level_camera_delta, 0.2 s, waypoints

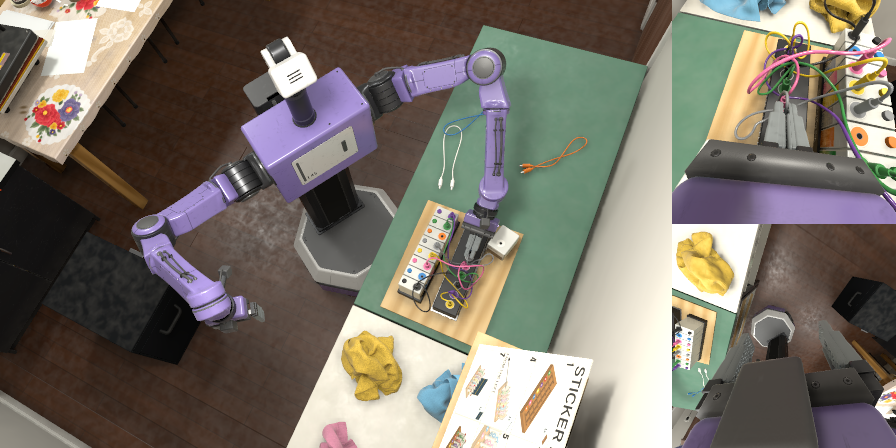R -454 1280 266, 0 100 0, -98 0 -17, 94. L 142 1577 506, -33 65 -69, -90 1 43, 6. Base. Camera 2490, -15 92 36, 99 17 0

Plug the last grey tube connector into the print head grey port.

R497501503500500500500 L498524498504500499494 B500500500
